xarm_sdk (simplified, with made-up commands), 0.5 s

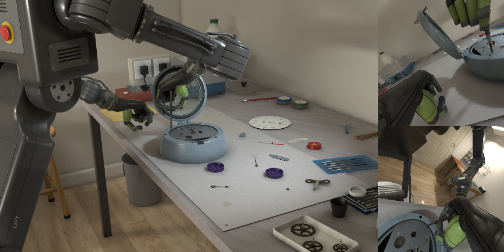R 412 -75 122, -3 11 -99, -54 84 11, 0, tips 19 36 106, 19 52 108, 6 45 62, -10 43 55, -22 42 50. L 450 78 26, 22 -29 -93, -91 29 -31, 3, tips 17 -34 107, 18 -60 107, 6 -43 74, -10 -40 66, -21 -39 59. Base. Camera -620 -997 554, 73 60 -33, 62 -78 -4
right.set_servo_cartesian([412.0, -74.8, 122.0, 173.7, 2.2, -147.4])
right.set_gripper_position(0)
right.move_thumb(19.2, 35.6, 106.5)
right.move_index(18.9, 52.5, 108.3)
right.move_middle(6.2, 45.3, 62.5)
right.move_ring(-10.0, 43.2, 55.3)
right.move_little(-21.9, 41.7, 50.3)
left.set_servo_cartesian([449.7, 78.3, 25.7, -161.7, -11.6, -111.5])
left.set_gripper_position(23)
left.move_thumb(17.4, -33.9, 106.6)
left.move_index(18.3, -59.7, 107.4)
left.move_middle(6.1, -43.4, 74.2)
left.move_ring(-10.0, -40.2, 66.2)
left.move_little(-21.4, -39.3, 59.4)
base.move(0.0, 0.0, 0.0)

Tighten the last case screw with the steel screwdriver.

right.set_servo_cartesian([412.0, -74.7, 122.0, 173.7, 2.3, -147.4])
right.set_gripper_position(3)
right.move_thumb(20.2, 47.6, 100.5)
right.move_index(22.1, 40.5, 100.3)
right.move_middle(6.2, 45.4, 62.7)
right.move_ring(-10.2, 43.5, 55.7)
right.move_little(-21.5, 41.8, 50.5)
left.set_servo_cartesian([449.8, 78.1, 25.6, -161.7, -11.5, -111.5])
left.set_gripper_position(26)
left.move_thumb(17.3, -33.7, 106.7)
left.move_index(18.2, -59.8, 107.5)
left.move_middle(6.0, -43.3, 73.4)
left.move_little(-21.1, -39.3, 59.5)
base.move(0.0, 0.1, 0.0)
